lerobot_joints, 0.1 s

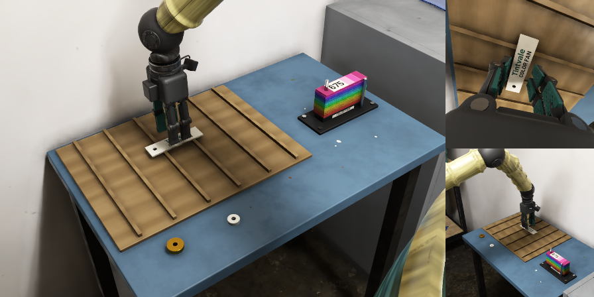R joints 117 29 22 84 -48 -46 124, 840 -347 837, -1 0 -100, -98 21 1, 43. Torso joints 660. Base. Camera 133 187 1500, 55 -53 -64, -71 -70 -3
{"j1.pos": 116.8, "j2.pos": 28.8, "j3.pos": 22.0, "j4.pos": 83.9, "j5.pos": -48.1, "j6.pos": -45.8, "j7.pos": 124.4, "grip.pos": 39, "t1.pos": 660.5, "forward.pos": 0.0, "left.pos": 0.0, "turn_left.pos": 0.0}

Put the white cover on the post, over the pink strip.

{"j1.pos": 116.6, "j2.pos": 28.7, "j3.pos": 21.9, "j4.pos": 83.7, "j5.pos": -48.1, "j6.pos": -45.6, "j7.pos": 124.4, "grip.pos": 39, "t1.pos": 660.3, "forward.pos": 0.0, "left.pos": 0.0, "turn_left.pos": 0.0}
